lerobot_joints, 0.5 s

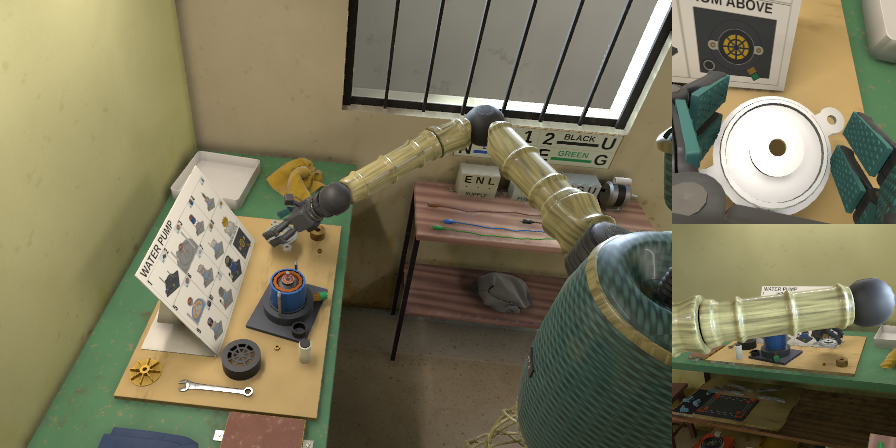R joints 100 62 67 108 45 51 72, 865 -371 95, 73 -6 -68, -7 -100 0, 90. Torso joints 628. Base. Camera 474 679 1065, 16 -75 -65, -97 -24 5
{"j1.pos": 100.5, "j2.pos": 61.7, "j3.pos": 67.2, "j4.pos": 108.3, "j5.pos": 44.5, "j6.pos": 51.3, "j7.pos": 71.7, "grip.pos": 80, "t1.pos": 628.4, "forward.pos": 0.0, "left.pos": 0.0, "turn_left.pos": 0.0}

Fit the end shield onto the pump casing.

{"j1.pos": 104.8, "j2.pos": 51.9, "j3.pos": 70.4, "j4.pos": 113.5, "j5.pos": 47.8, "j6.pos": 76.3, "j7.pos": 91.6, "grip.pos": 75, "t1.pos": 628.4, "forward.pos": 0.0, "left.pos": 0.0, "turn_left.pos": 0.0}
